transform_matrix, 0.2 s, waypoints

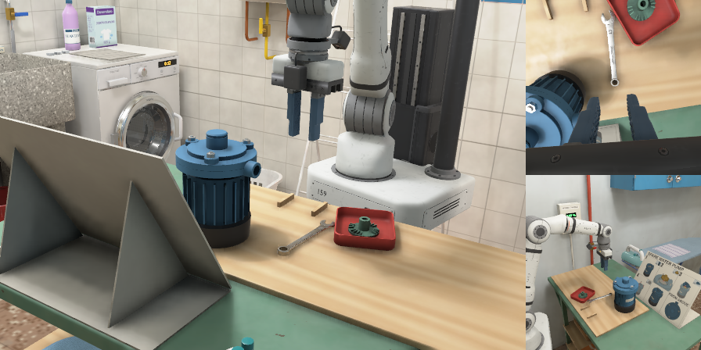R 526 189 227, 0 0 -100, -12 99 0, 30. Base. Camera 1234 792 493, -67 -66 -35, -71 71 3
matrix: -0.992 -0.123 -0.004 0.526 -0.123 0.992 -0.001 0.189 0.004 -0.001 -1.000 0.227; gripper: 0.030
base: 0.000 0.000 0.000

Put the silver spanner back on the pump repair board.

matrix: -0.994 -0.108 -0.006 0.527 -0.108 0.994 0.001 0.188 0.006 0.002 -1.000 0.302
